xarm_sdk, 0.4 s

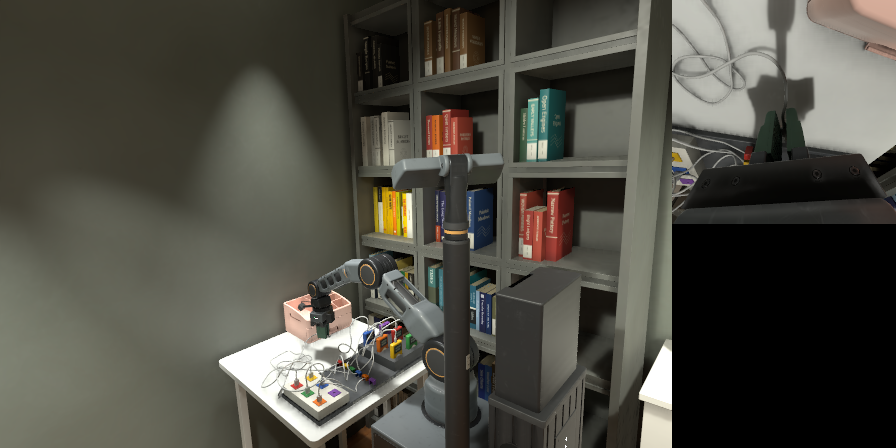R 630 -22 78, -1 0 -100, 40 -91 0, 10. Base. Camera -460 832 762, 74 -65 -18, -67 -74 -6
arm.set_servo_cartesian([629.7, -22.0, 78.1, -179.9, 0.3, 23.8])
arm.set_gripper_position(91)
base.move(0.0, 0.0, 0.0)

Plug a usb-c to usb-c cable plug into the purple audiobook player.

arm.set_servo_cartesian([603.5, -23.0, 47.1, -180.1, 0.0, -0.1])
arm.set_gripper_position(0)
